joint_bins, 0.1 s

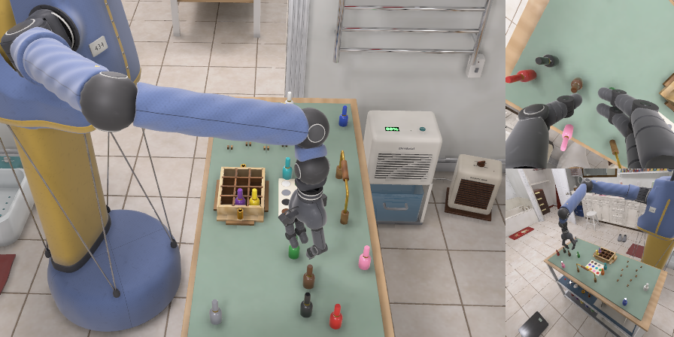R joints 111 39 -125 78 -72 21 -13, 898 -404 132, -1 1 -100, -77 64 2, 26, tips 0 -25 177, 15 24 178, -15 23 178. Torso joints 691. Base. Camera 1113 -1448 1309, -24 71 -66, 95 32 0

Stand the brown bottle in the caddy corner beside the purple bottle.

126 127 127 123 129 129 125 43 128 128 128 128 128 128 128 128 128 128 128 128 128
